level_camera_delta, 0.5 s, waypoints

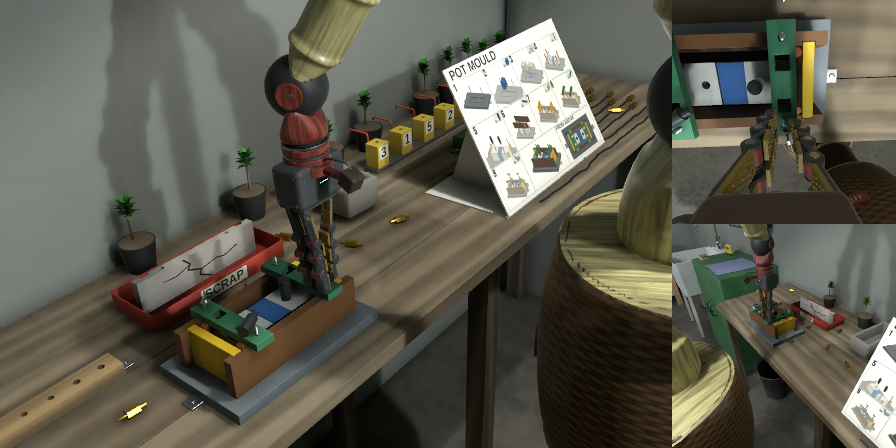R -60 577 902, 4 100 -1, 65 -2 76, 17. Camera 693, -3 49 87, 100 7 0

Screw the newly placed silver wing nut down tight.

R502498500500500500499
